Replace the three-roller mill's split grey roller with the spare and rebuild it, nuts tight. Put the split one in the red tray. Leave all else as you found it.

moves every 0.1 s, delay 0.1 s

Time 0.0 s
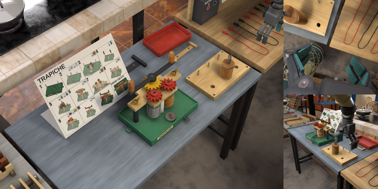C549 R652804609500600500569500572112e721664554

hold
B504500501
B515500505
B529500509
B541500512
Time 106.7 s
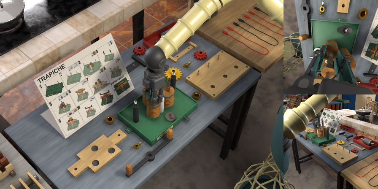C549 R514817526500600500447500585036e606716591

R500455499e511482499
R498454497e508485497
R484470490500498500500e494495487
R469491481500496500500e478509476
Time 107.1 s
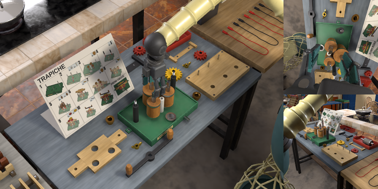C549 R513799525499600500447500585072e610709590

R460509474500494499500e468520469
R459520473500494499500e465526467
R461526474500494501500e467529468
R464529476500495501500e470531469
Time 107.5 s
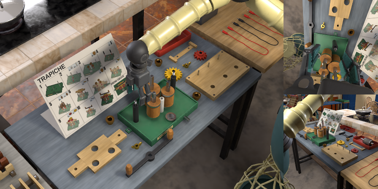C549 R496803514501600499440501580072e597716578

R468536479500495501500e473533472
R472542482501496501500e476534475
R475545484501497501500
R476546485500496501500
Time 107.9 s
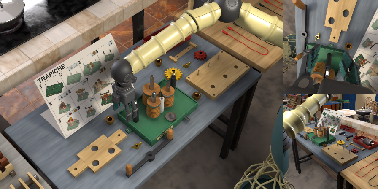C549 R482819506501600500435501576072e585731565

R479548487
R484549490500498501500e486537483
R491543494e491531491
R496534497500499502500e495520496
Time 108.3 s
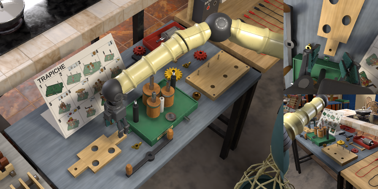C549 R474839501501600500431501573072e577747555

R499518499e497510499
hold
R500500500
R500500500500500500500
hold
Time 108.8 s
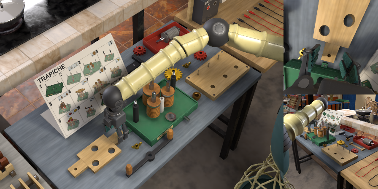C549 R474846500500600500431500572072e576753554

R500502500
R500508500
R501515500
R500514500
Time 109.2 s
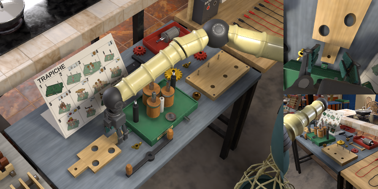C549 R474848500500600500431500572072e575754554

R500509500
R500504500
hold
R500500500
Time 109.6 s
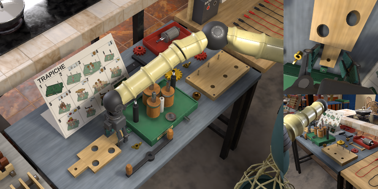C549 R474852500500600500431500572072e575756553

R501500500500500500460
R501500500500500500460
R500500500500500500460
R499501500500500500460
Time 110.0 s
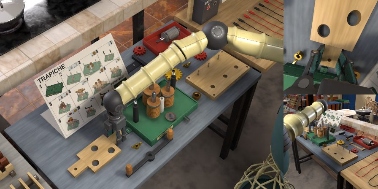C549 R474852500500600500431500572047e575756553

R500500500500500500490
R500500500501501500490
R500500500501501500490
R500500500500500500500
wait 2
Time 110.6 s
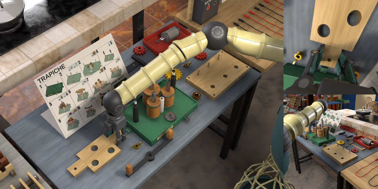C549 R474852500500600500431500572048e575756553

hold
R500492500
R500482500
R501470500e504483505
R503461502e506478509
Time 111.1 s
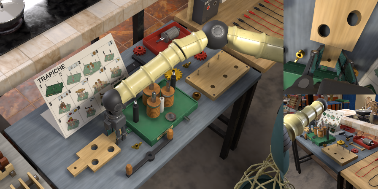C549 R474849500501600500431500572048e575754553

R506456505e508474512
R509456508e511472516
R511456511e513471518
R513457513e514471519
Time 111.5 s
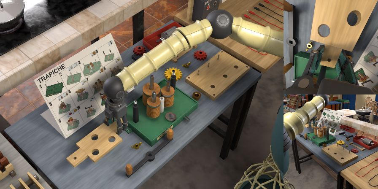C549 R476831502500600501431500572048e579743557

R515458514e515471519
R516459515e517472520
R518462517e519474523
R522467521e521475527
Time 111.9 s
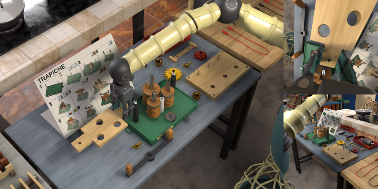C549 R482813508500600500431500572048e585730565

R527475526e524477532
R530481529e527480535
R531484530e528482535
R531485530e530484535
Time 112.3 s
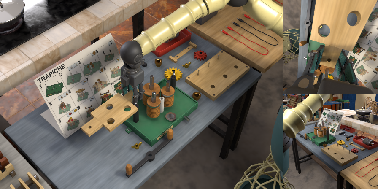C549 R494802519500600500431500572048e596720578

R532487530499500500500e531485534
R532488531e532487533
R533492532e532490533
R533496532e533492533
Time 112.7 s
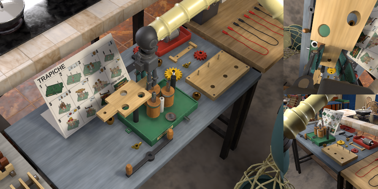C549 R508796532500600500431500572048e609713592

R533498532e533494532
R533498532e534495531
R533498532499500501500e536496530
R533498531e536497528
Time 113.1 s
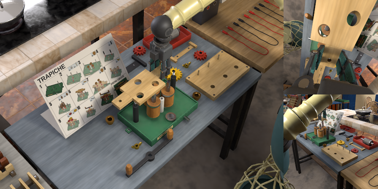C549 R522795546500600500431500572048e623709605

R529498527e531499524
R522498521e525500518
R512499512
hold
